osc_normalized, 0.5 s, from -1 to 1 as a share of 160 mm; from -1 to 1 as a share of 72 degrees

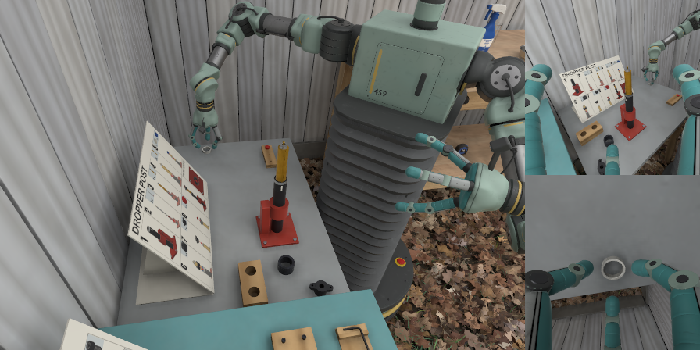R 250 -589 42, 2 -4 -100, 8 -100 4, 52, tips 0 -34 147, 30 17 147, -30 17 147. L 438 130 385, 13 -99 -7, -91 -15 39, 142, tips 0 82 147, 71 -41 147, -71 -41 147. Base. Camera 1009 160 799, -63 -41 -66, -56 83 3

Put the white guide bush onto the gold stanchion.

[-0.002, -0.001, -0.085, 0.006, 0.003, -0.004, 0.27, 0.000, 0.000, 0.000, 0.000, 0.000, 0.000, 0.000, 0.000, 0.000, -0.002, 0.002, 0.001, 0.000, 0.000, 0.000, -1.00, 0.000, 0.000, 0.000, 0.000, 0.000, 0.000, 0.000, 0.000, 0.000, 0.000, 0.000, 0.000]
